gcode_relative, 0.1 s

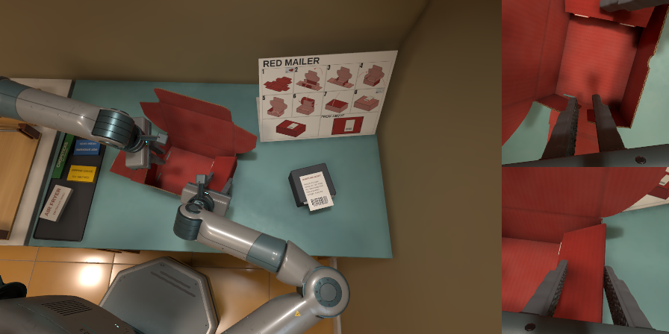R 604 -106 878, 65 13 -75, 14 -99 -5, 52. L 573 78 941, 17 -1 -99, -86 -49 -14, 22. Base. Camera 395 -320 1759, 31 15 -94, 44 -90 0

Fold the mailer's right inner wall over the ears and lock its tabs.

T1 G91 G1 X0.0 Y0.0 Z0.0 A0.0 B0.0 C0.0 S52.1
T2 G91 G1 X4.4 Y14.1 Z-3.3 A-0.1 B2.3 C-8.0 S21.6
